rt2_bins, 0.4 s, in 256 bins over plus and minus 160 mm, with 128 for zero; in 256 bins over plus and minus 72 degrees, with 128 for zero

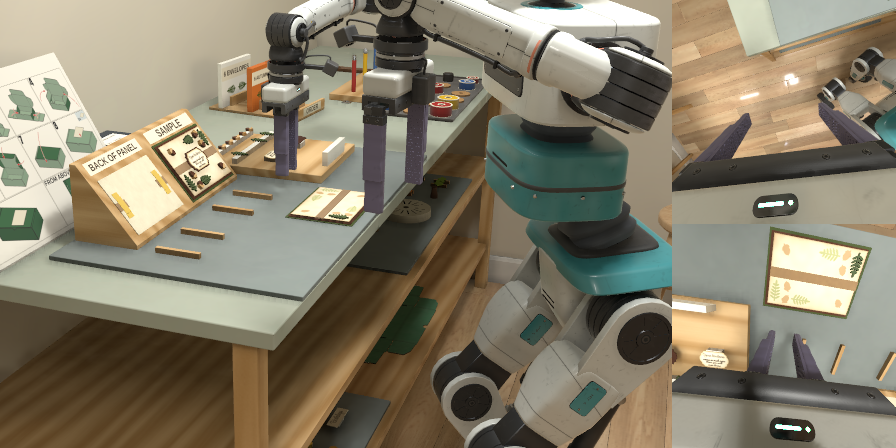R 488 -215 63, 0 1 -100, 45 89 1, 33. L 400 345 206, 0 0 -100, -57 -82 0, 126. Base. Camera 671 1548 626, -15 -92 -36, -99 15 2

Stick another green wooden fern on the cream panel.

0 169 44 139 128 128 129 189 128 128 128 128 128 128 4 128 128 128
